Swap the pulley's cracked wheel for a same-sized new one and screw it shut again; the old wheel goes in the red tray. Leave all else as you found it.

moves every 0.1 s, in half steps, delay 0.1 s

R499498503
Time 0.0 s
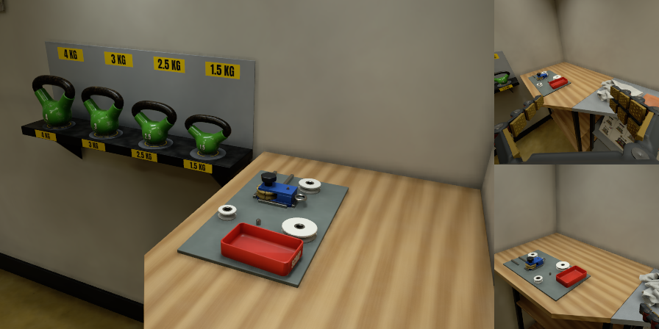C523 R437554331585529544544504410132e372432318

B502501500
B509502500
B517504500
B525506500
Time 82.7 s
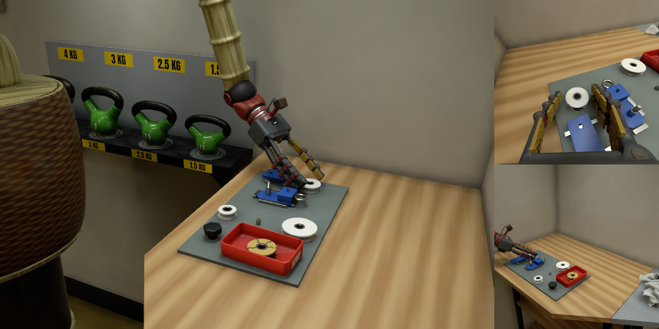C523 R543602480559557443431499428066e465466500

R497498499500498500460
R498496501500498500460
R498496501500500500460
hold
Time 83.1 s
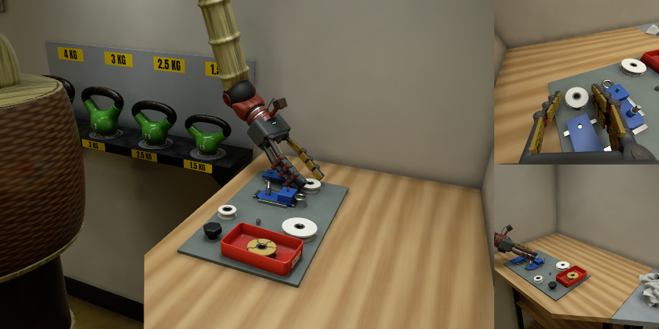C523 R543602480560557443432499427066e465466500

R497496499
R497496499500500500460
R497496499500500500460
R497496499500500500460
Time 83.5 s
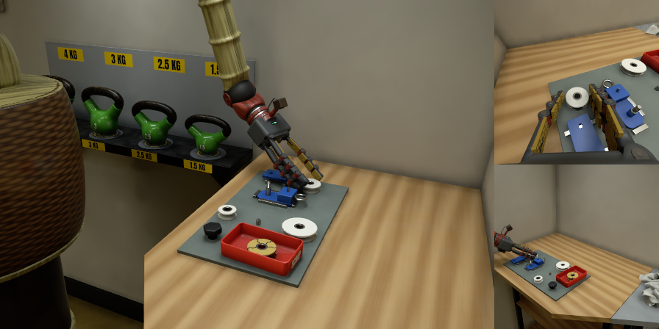C523 R543602480559557443431499427051e465466500

R497496499499500498490
R497496499501500497490
R497496499502500499490
hold
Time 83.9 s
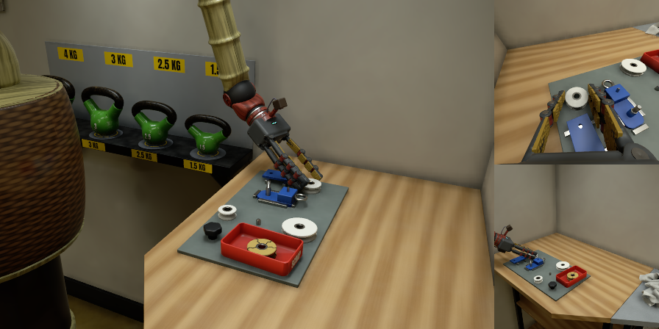C523 R543602480560557443431500427050e465466500

hold
hold
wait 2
R497472499
R495446498
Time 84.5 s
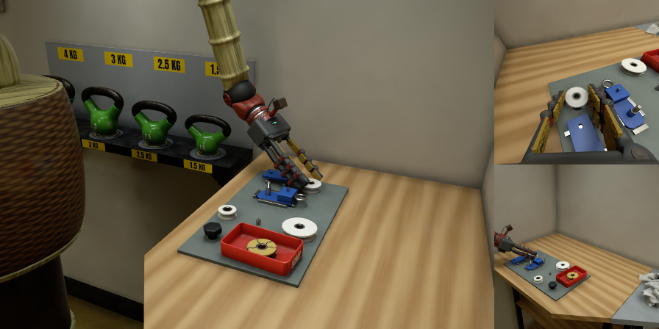C523 R543602480560557443431500427050e465464500

R484428493
R466432486
R443456475
R421482465
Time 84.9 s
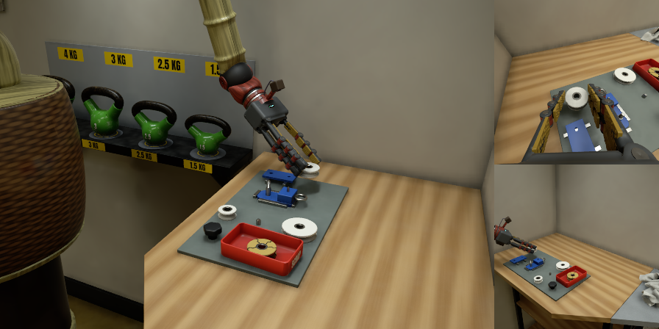C523 R538588478560557444432501427050e459451497

R413496461
R419498464
R439506471
R460512481
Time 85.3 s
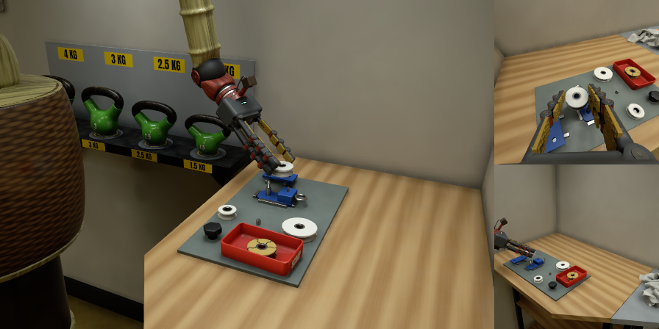C523 R521588470560557444432500427050e455447496

R481508490
R492502497
hold
Re508504510
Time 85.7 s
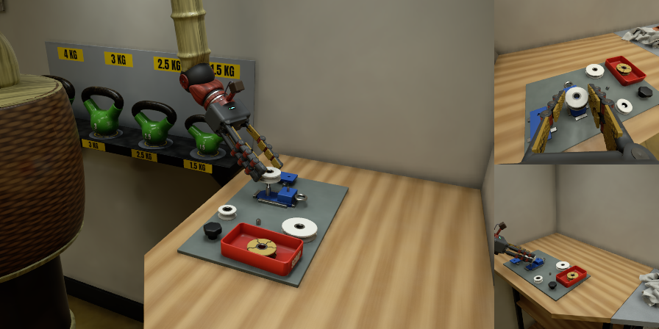C523 R518590468560557444431500427050e455449496

hold
hold
R498506501
R496516501
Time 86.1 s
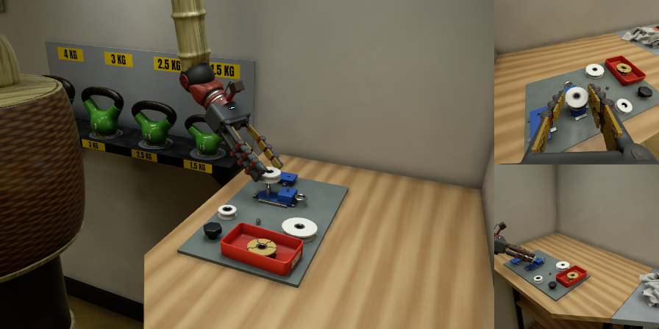C523 R518590468560557444431500427050e456449496

R496520501
R498518501
R497514499
R497510497
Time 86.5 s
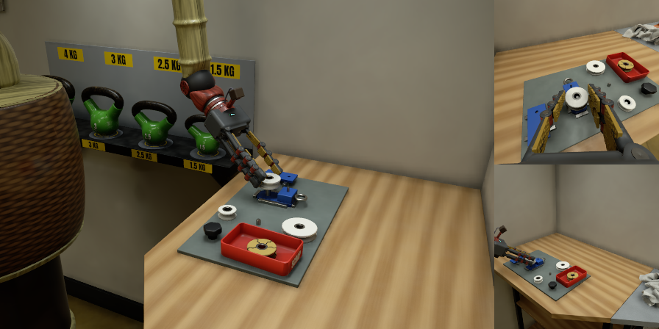C523 R518595469559557443431500427050e458453497

hold
R497504499
hold
hold
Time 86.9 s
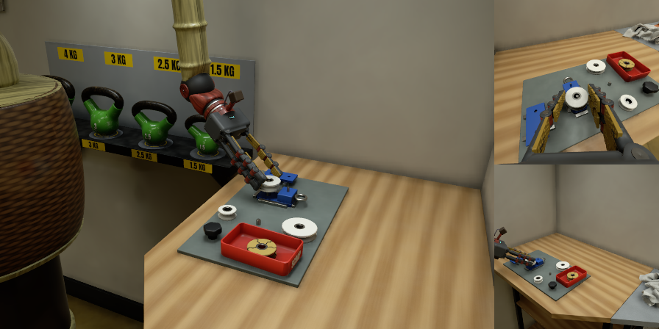C523 R518596469560556443431500427050e458454498

hold
R497500499
R497496499
R497496497
hold
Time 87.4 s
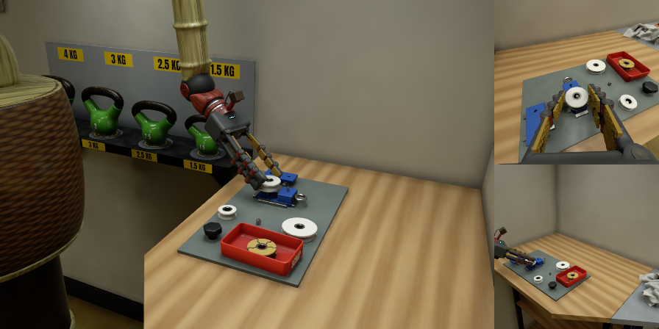C523 R518596469560557443431500427050e458453497

R495500498
R495504498
hold
hold
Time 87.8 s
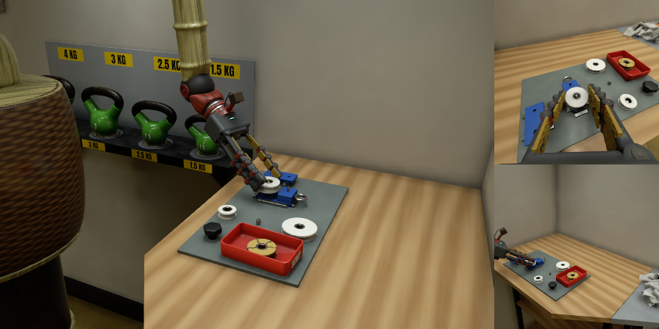C523 R518597468560557444431500427050e458454497

hold
R497504499
R497514499
R497520499
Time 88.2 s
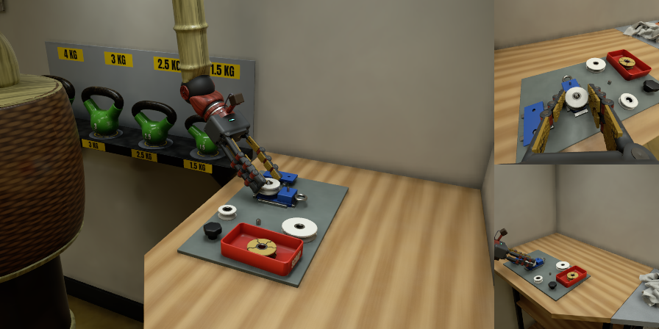C523 R518598468560557443431500427050e459456498

R497518499500500500514
hold
hold
R497504499
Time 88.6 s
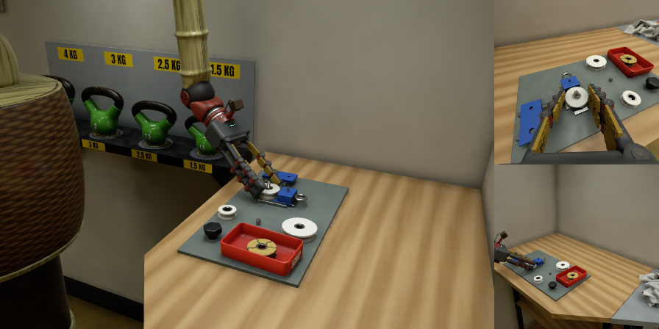C523 R518601468559557443431499428055e460459498

hold
hold
hold
hold
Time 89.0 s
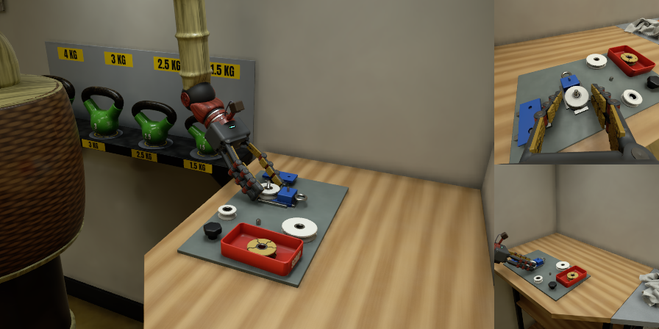C523 R518601468559557443431500428064e460459498

hold
R498468501
R498444501500498500491
R501438508506496509500
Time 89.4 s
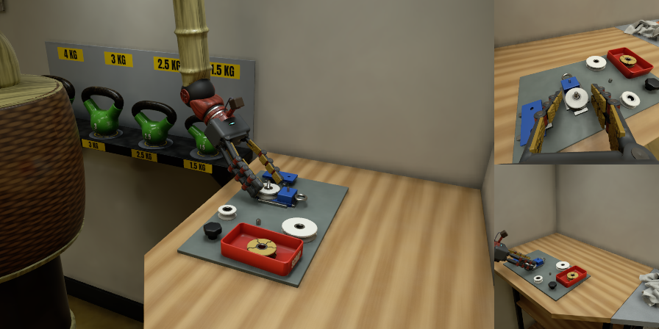C523 R518596469560557444432500427064e457453497

R503452514511494517500
R510470520515492522500
R512490523517490527500
R510500526518490529500
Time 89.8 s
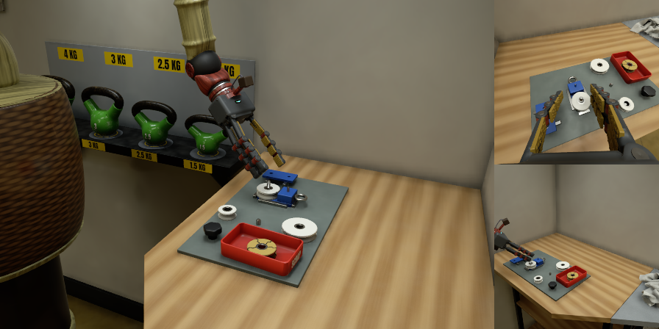C523 R520590473552571454436496423055e454440491

R510500526520490529500
R508498525520490529500
R507496523520488529500
R508498525519488527500
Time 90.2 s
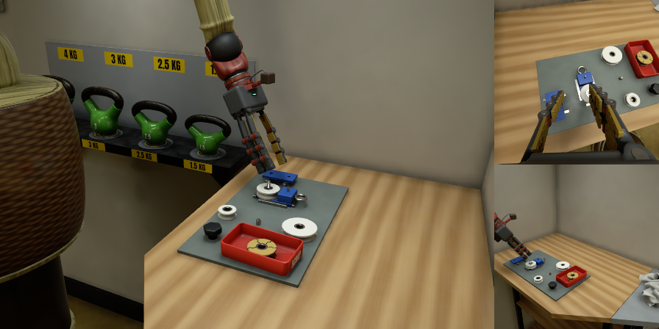C523 R522590478538587468444495417055e456434485

R508498525519490527500
R507498523519490527500
R506498521516490524500
R504500520516492524500
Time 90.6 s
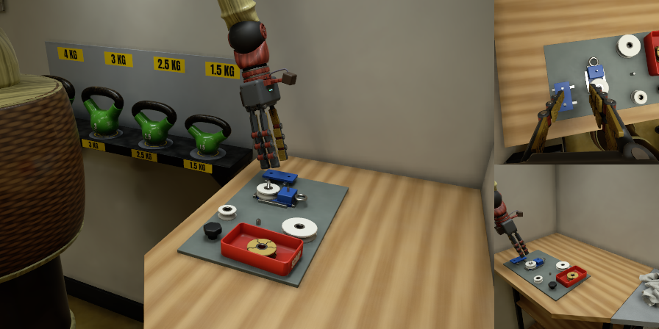C523 R525590483523596482451495413055e460432480

R505498524519490525500
R505500524519490525500
R505508524519490525500
R504518522515490522500
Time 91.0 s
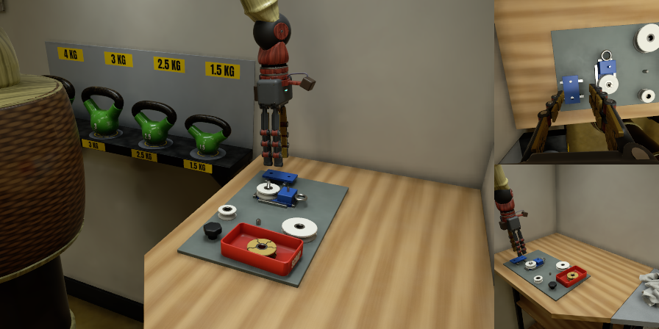C523 R527591488506600495458498409055e464436477

R501532513510494513500
R495536504
R494520500
hold
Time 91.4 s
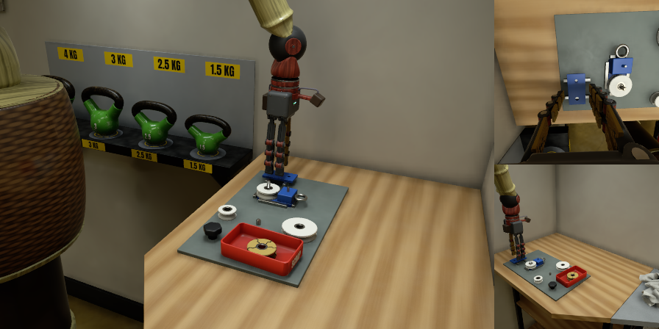C523 R528598490499600499460499408055e469442477

hold
hold
hold
hold
hold
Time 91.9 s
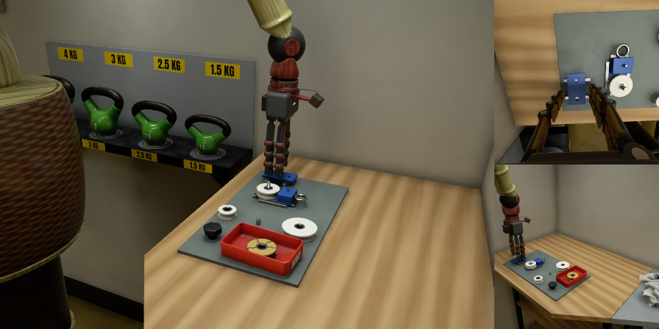C523 R528598490500600499460499408055e469442477

R501510497502500499500
R505520496504498499460
R502516495502498499460
R499502498499500498460
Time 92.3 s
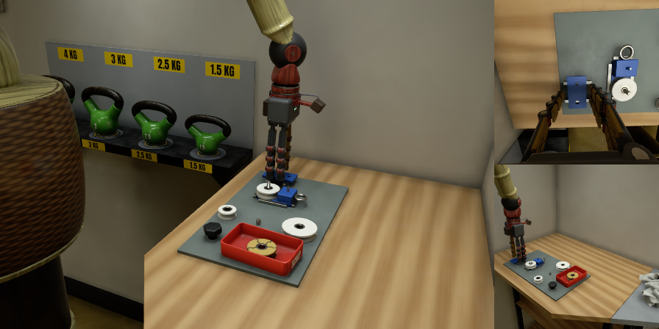C523 R529601490500600501461501408055e470445476

hold
R496494500
R496496500500500500460
R497498499500500500460
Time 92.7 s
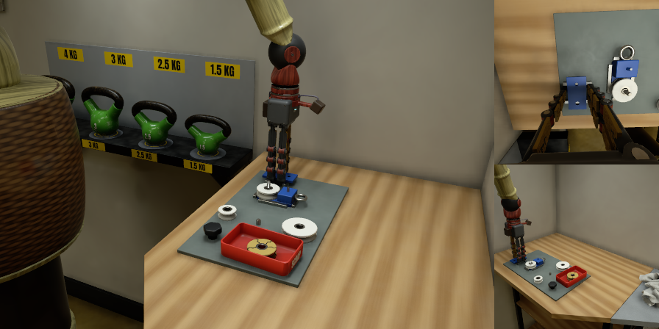C523 R529601490501600500461501408042e470445476

R497498499500500500490
R497498499500500500490
R497498499500500500490
hold
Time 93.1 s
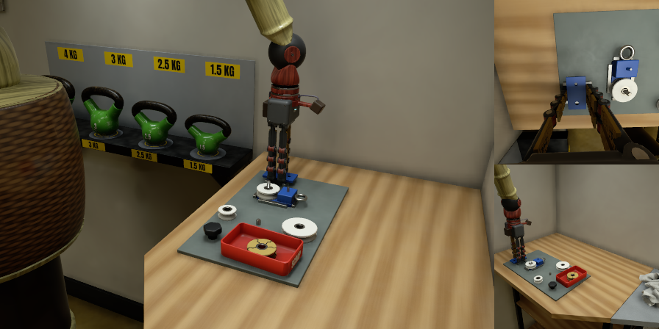C523 R529601490501600500461501408041e470445476

hold
hold
hold
R497468499
R498440494
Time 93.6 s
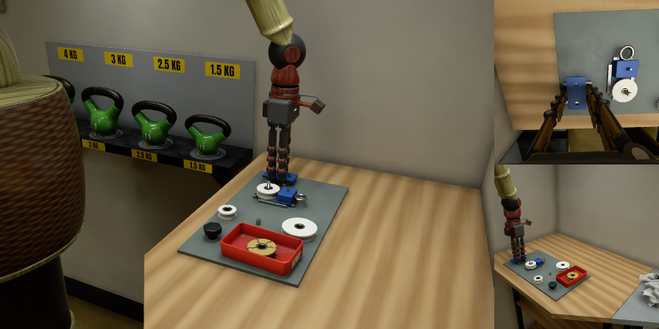C523 R528599490501600500461501408041e469443476

R494430470
R487444441
R485466413
R486488400
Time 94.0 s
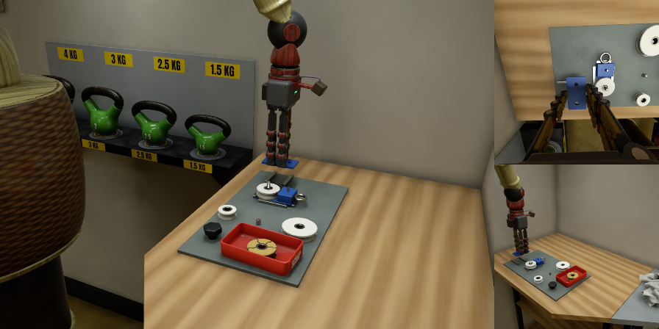C523 R527588478501600501461501408041e464434468

R487506413
R492514436500502500500
R494518468
R494516491
